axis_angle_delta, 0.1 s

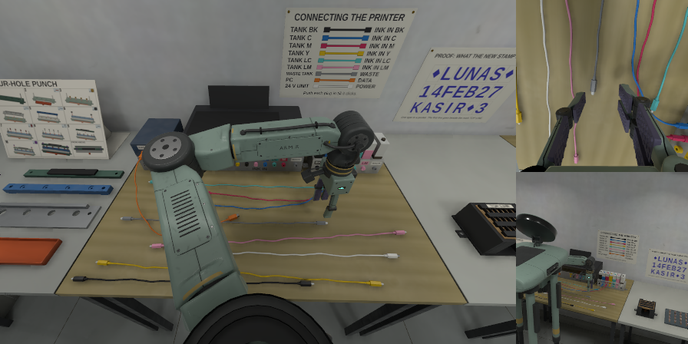R 597 -192 80, 0 -1 -100, 99 10 0, 50. Base. Head 0 45. Camera 237 0 571, 71 0 -71, 0 -100 0

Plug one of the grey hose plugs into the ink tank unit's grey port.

position: -1.5 0.9 -1.5; rotation: 0.01 0.03 -1.00 7.0
